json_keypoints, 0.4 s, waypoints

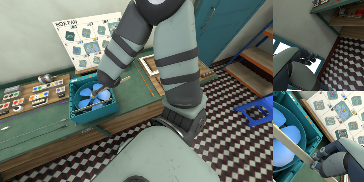R 451 -152 187, 6 -1 -100, 96 -28 6, 0, tips 12 36 103, 20 43 106, 5 45 105, -8 36 47. L 141 589 169, 0 0 -100, -63 -78 0, 81, tips 13 10 103, 18 -89 104, 3 -89 105, -11 -90 102. Base. Head -43 57. Camera 104 -46 639, 40 -37 -84, -68 -74 0
{"right": {"points": [443.6, -150.6, 306.4, 441.2, -149.2, 186.0, 460.3, -154.8, 187.2], "thumb": [12.0, 35.6, 103.0], "index": [20.2, 42.9, 105.6], "middle": [5.0, 44.9, 104.6], "ring": [-8.3, 35.8, 47.0]}, "left": {"points": [141.0, 589.1, 288.8, 109.4, 549.7, 168.9, 172.6, 628.0, 168.7], "thumb": [12.6, 10.3, 103.3], "index": [17.7, -89.0, 104.3], "middle": [3.4, -89.5, 105.3], "ring": [-10.6, -90.1, 102.1]}, "base": [0.0, 0.0, 0.000], "head": [-0.743, 0.999]}

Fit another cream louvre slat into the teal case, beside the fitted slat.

{"right": {"points": [469.6, -18.3, 296.0, 473.7, -18.3, 175.6, 492.4, -25.0, 177.9], "thumb": [21.9, 77.7, 68.9], "index": [11.3, 15.0, 86.7], "middle": [3.0, 20.0, 85.7], "ring": [-8.2, 35.9, 47.0]}, "left": {"points": [140.8, 589.9, 288.4, 109.2, 550.7, 168.4, 172.4, 629.0, 168.4]}, "base": [0.0, -0.1, 0.000]}
